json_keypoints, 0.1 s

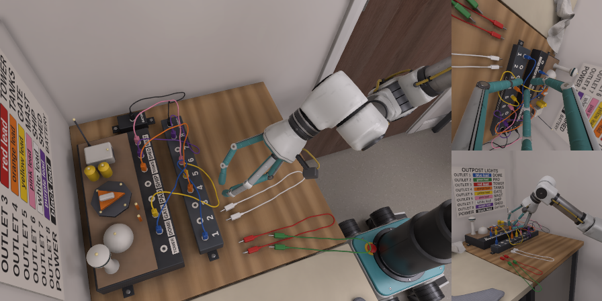R 627 -226 149, 68 6 -73, 73 -20 66, 20, tips 0 -17 199, 14 8 199, -14 8 200. Base. Camera 756 39 802, -20 -47 -86, -95 32 5
{"arm": {"points": [545.4, -233.6, 237.0, 612.1, -222.3, 135.9, 641.1, -230.2, 162.0], "thumb": [0.0, -16.5, 199.5], "index": [13.9, 7.9, 199.4], "middle": [-14.1, 8.3, 199.6]}, "base": [0.0, 0.0, 0.000]}

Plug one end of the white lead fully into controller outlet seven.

{"arm": {"points": [530.1, -249.7, 219.6, 590.9, -217.6, 119.2, 618.5, -241.3, 136.4], "thumb": [0.0, -16.8, 199.3], "index": [13.6, 7.5, 199.6], "middle": [-14.4, 8.3, 199.6]}, "base": [-0.1, -0.1, 0.000]}
